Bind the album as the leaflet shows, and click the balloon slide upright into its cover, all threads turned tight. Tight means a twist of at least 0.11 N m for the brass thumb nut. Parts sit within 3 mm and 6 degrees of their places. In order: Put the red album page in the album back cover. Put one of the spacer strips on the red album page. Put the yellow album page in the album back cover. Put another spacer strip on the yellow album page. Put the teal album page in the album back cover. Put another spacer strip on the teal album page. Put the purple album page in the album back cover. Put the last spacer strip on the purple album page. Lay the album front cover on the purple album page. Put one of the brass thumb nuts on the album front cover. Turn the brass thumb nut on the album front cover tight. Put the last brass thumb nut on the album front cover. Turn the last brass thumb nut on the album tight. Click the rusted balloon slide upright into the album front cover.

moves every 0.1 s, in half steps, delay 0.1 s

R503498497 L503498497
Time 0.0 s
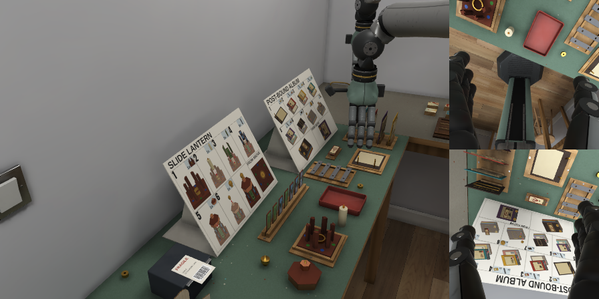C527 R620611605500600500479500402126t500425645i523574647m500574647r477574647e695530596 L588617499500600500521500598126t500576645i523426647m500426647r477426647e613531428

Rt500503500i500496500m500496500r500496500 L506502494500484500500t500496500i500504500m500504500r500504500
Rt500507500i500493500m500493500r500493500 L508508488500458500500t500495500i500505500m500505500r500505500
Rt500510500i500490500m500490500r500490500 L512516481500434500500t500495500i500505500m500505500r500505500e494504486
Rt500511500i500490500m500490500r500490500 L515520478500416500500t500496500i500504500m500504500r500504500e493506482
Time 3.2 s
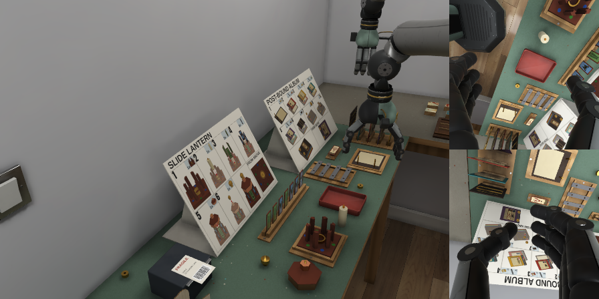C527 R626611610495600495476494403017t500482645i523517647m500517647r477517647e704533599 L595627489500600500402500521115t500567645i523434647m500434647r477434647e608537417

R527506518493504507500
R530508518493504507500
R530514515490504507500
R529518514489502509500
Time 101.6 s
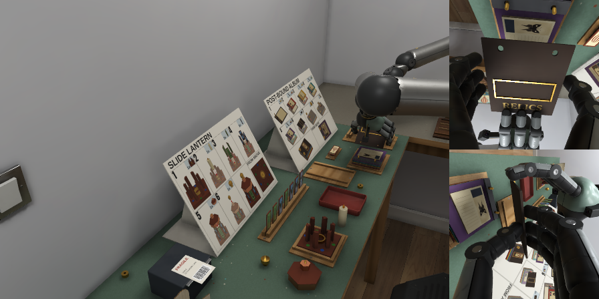C527 R637651587453542422478409464000t500490645i523507647m500507647r477507647e745599659 L628659576533579551415501553098t500559645i523443647m500443647r477443647e588581468

Lt500503500i500499500m500504500r500503500
Li500501500m500501500r500499500
Lt500499501i500503500m500502500r500501500
Rt500506497i500498499r500498499 Lt500493501i500506500m500503500r500503500
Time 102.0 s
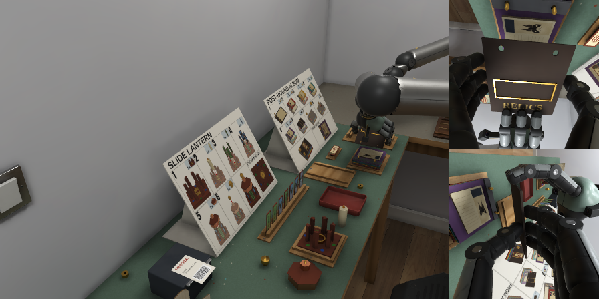C527 R637651587453542422478409464000t500490645i523507647m500507647r477507647e745599659 L628659576533579551415501553099t500561646i523445647m500445647r477444647e588581468

Lm500504500
Lt500490500i500507500m500507500r500506500
Li500507500r500506500
Lr500506500
Li500507501
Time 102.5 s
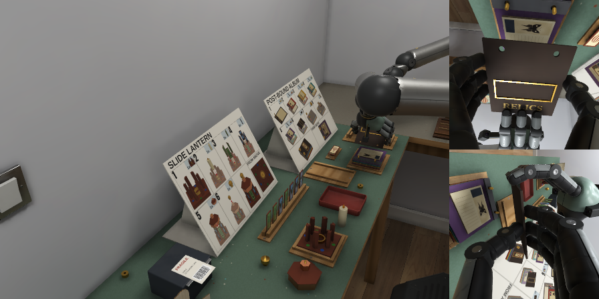C527 R637651587453542422478409464000t500490645i523508647m500507647r477507647e745599659 L629659576533579551415501553096t500560645i523447647m500446646r477446647e588581468

Lt500490501
Rt500503499i500499500m500497499r500499500
R501498499t500499500i500500501m500499500r500499500
Ri500501500m500501500r500501500
R503498500t500499500
R510492510t500499500i500501500m500501500r500502500 L498504496496500502500
R520482528i500502500m500502500 L496516490489498506500
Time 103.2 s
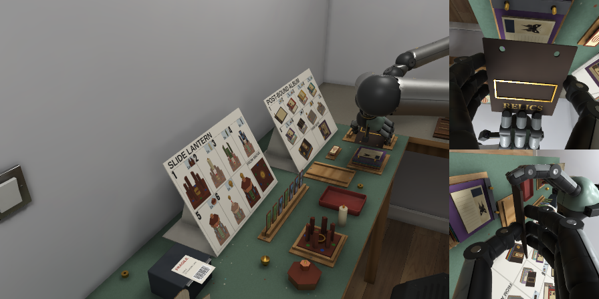C527 R637650588453542422478409464002t500488645i523509647m500508648r477509647e746599659 L628660575533580550415502553096t500560645i523447647m500447646r477446647e588580469

R529492545507502496500t500495500i500505500m500505500r500505500 L500522494479498513500
R535518553518502490500t500492499i500508499m500509499r500508499 L507522504469500520500
R535540553525500485500t500494500 L512520514464500523500e521452620
R531556549528498482500r500505500 L512522517461500524500e534454632
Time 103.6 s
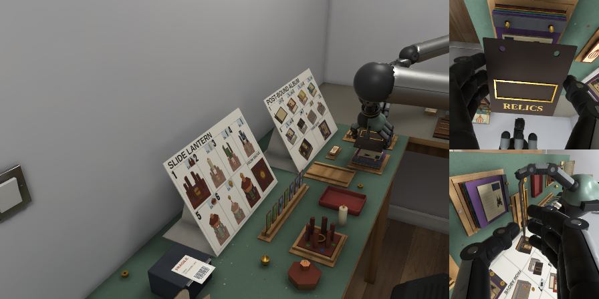C527 R644654599455553428472416454014t500483645i523515647m500515647r477515646e752596658 L629665576522592533415502552096t500560645i523447647m500447646r477446647e590574486

R525558540528500482500m500502500 L512522517461500524500e545462635
R520552531527500484500 L512522514462498525500
R516534518520500488500 L510524510469498520500
R509516505 L509528505478500515500
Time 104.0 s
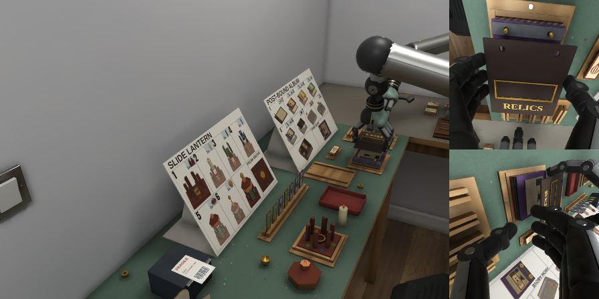C527 R649665607462570439464428440017t500482645i523517646m500517647r477517647e750595659 L631671579506600506414502551096t500560645i523447647m500447646r477446647e600568512

L504524501487500507500
L503512500
hold
hold
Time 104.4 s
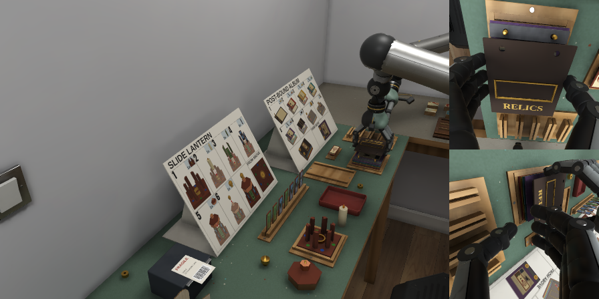C527 R649666607463571440463429440017t500482645i523517646m500517647r477517647e749595659 L631675580502600500414502551096t500560645i523447647m500447646r477446647e604569518

hold
L495504487499500501500
L491510478497500503500
L491512480
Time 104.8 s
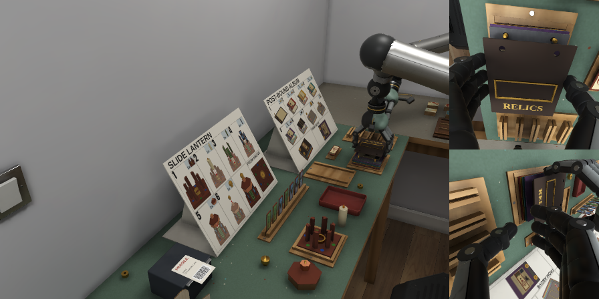C527 R649666607463571440463429440017t500482645i523517646m500517647r477517647e749595659 L630676578501600499414502551096t500560645i523447647m500447646r477446647e603570518

L497510492
L500510497
L501512499
L503514497
